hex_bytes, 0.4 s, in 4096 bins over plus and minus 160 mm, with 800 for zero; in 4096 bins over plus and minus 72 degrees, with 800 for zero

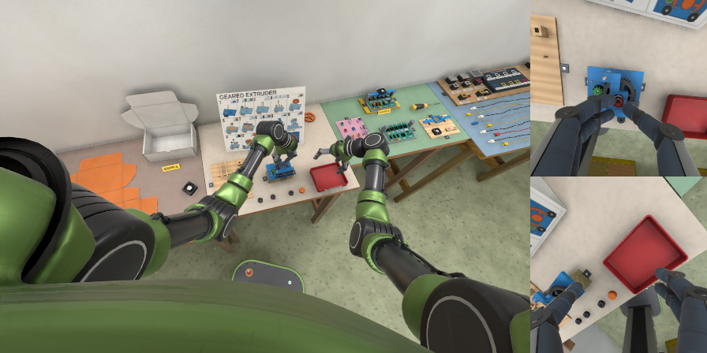R 275 832 480, -19 98 9, 88 21 -42, 100, tips 0 -59 145, 12 58 147, -12 58 147. L 80 828 491, -2 100 0, 97 2 25, 9, tips 0 14 146, 12 -13 146, -12 -13 146. Base. Head 13 63. Camera 964, 0 89 45, 100 0 0

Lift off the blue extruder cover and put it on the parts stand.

8008008008008008003508008008008008008008008008007F480E894800800800EC7800800800800800800800800800800800800800800
